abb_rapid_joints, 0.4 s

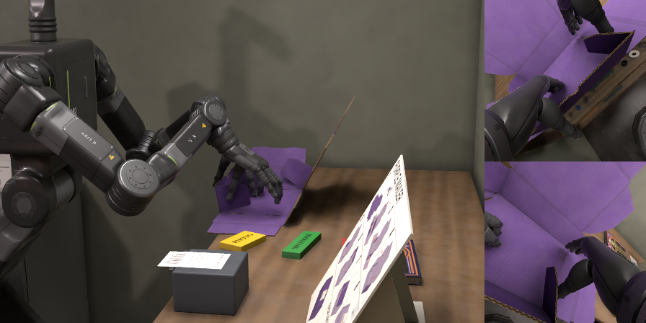R joints 49 5 -60 95 12 -97 61, 488 38 894, 0 0 -100, 100 -2 0, 96, tips 14 -12 123, 21 106 124, 4 106 125, -13 107 121, -28 104 102. L joints 20 30 -20 120 30 -93 17, 419 198 874, -10 4 -99, -95 28 11, 96, tips 15 12 123, 21 -104 125, 4 -106 125, -13 -107 122, -29 -104 102. Torso joints 318. Base. Camera 729 -1748 1398, -14 96 -22, 99 14 -2
T_ROB_R: MoveAbsJ [49.5,5.3,-59.5,95.0,11.9,-96.7,61.0], vmax, fine, tool0;
T_ROB_R: g_MoveTo 96.0;
T_ROB_R: Set_thumb [13.7,-12.4,122.9];
T_ROB_R: Set_index [21.3,105.9,124.2];
T_ROB_R: Set_middle [4.1,106.0,125.2];
T_ROB_R: Set_ring [-12.7,107.1,121.3];
T_ROB_R: Set_little [-28.1,104.0,102.4];
T_ROB_L: MoveAbsJ [19.6,30.2,-19.7,120.4,30.5,-92.9,16.9], vmax, fine, tool0;
T_ROB_L: g_MoveTo 96.0;
T_ROB_L: Set_thumb [14.8,12.2,123.0];
T_ROB_L: Set_index [21.2,-104.4,124.7];
T_ROB_L: Set_middle [4.0,-106.3,125.4];
T_ROB_L: Set_ring [-12.5,-107.0,122.0];
T_ROB_L: Set_little [-28.5,-104.3,102.0];
Set_torso [317.8];
Set_base [0.0,0.0,0.0];

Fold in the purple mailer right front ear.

T_ROB_R: MoveAbsJ [48.9,7.0,-58.2,97.0,12.7,-96.7,59.2], vmax, fine, tool0;
T_ROB_R: g_MoveTo 95.8;
T_ROB_R: Set_thumb [16.9,-11.1,123.5];
T_ROB_R: Set_index [21.0,106.2,124.0];
T_ROB_R: Set_middle [4.1,105.4,125.1];
T_ROB_R: Set_ring [-12.3,107.8,121.0];
T_ROB_R: Set_little [-28.5,104.6,101.9];
T_ROB_L: MoveAbsJ [20.1,29.9,-20.3,119.3,31.0,-93.8,16.7], vmax, fine, tool0;
T_ROB_L: Set_thumb [14.9,11.6,123.3];
T_ROB_L: Set_index [21.2,-105.4,124.7];
T_ROB_L: Set_middle [4.9,-108.8,125.4];
T_ROB_L: Set_ring [-12.5,-107.0,122.1];
Set_base [0.0,0.1,0.0];
